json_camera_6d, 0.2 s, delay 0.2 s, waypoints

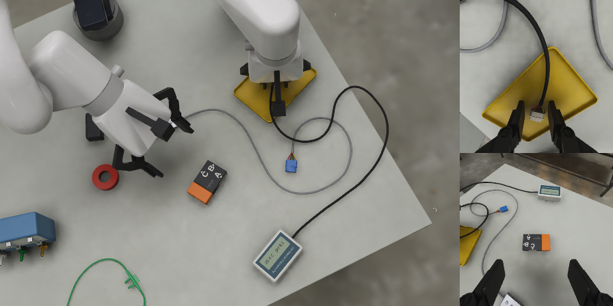R -107 -7 957, 62 55 56, -54 82 -21, 89. L 91 -152 1075, 8 22 97, -100 6 7, 36. Camera 1018, -8 -30 -95
{"right": {"position": [-0.107, -0.007, 0.957], "rotation": [0.573, 0.167, -0.802, -0.536, 0.817, -0.213], "gripper": 0.089}, "left": {"position": [0.091, -0.152, 1.075], "rotation": [0.048, 0.972, -0.228, -0.996, 0.065, 0.066], "gripper": 0.036}}

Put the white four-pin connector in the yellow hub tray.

{"right": {"position": [-0.106, -0.006, 0.957], "rotation": [0.573, 0.163, -0.803, -0.534, 0.817, -0.215], "gripper": 0.089}, "left": {"position": [0.089, -0.158, 1.052], "rotation": [0.048, 0.972, -0.231, -0.996, 0.063, 0.060], "gripper": 0.044}}
